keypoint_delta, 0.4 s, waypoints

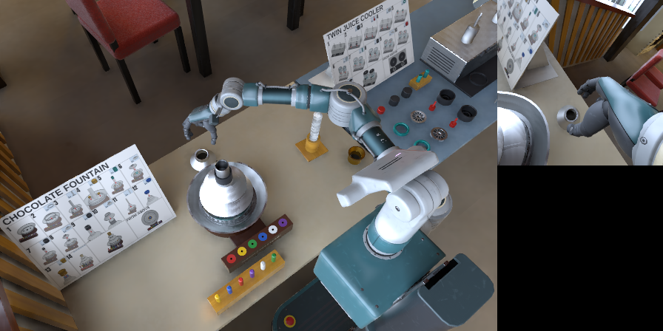R -186 1049 730, -7 97 -23, -94 1 33, 68, tips 15 5 124, 24 89 125, 6 88 125, -10 40 66, -21 39 59. Base. Camera 1222, -3 86 51, 100 3 0

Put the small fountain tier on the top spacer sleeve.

R475593492519507547516507563t500499500i500500500m500500500r500500499l500500500 B500500500
